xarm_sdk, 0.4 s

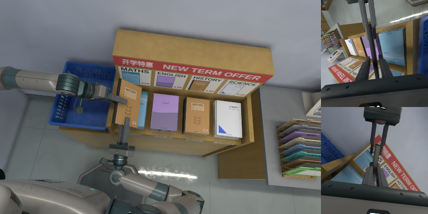R 432 -69 328, 98 12 14, 0 -75 66, 12. L 501 -35 370, 18 -65 -74, 1 75 -66, 30. Base. Camera 194 -207 1248, 35 -1 -94, 21 -97 9
right.set_servo_cartesian([432.1, -69.4, 328.4, 78.2, -47.2, 105.7])
right.set_gripper_position(76)
left.set_servo_cartesian([501.2, -34.6, 369.9, -138.0, 8.1, -173.1])
left.set_gripper_position(197)
base.move(0.0, 0.0, 0.0)

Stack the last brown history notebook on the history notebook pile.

right.set_servo_cartesian([436.1, -86.4, 318.6, 78.2, -46.3, 105.6])
right.set_gripper_position(1)
left.set_servo_cartesian([498.0, -22.9, 382.2, -138.0, 8.2, -173.1])
left.set_gripper_position(463)
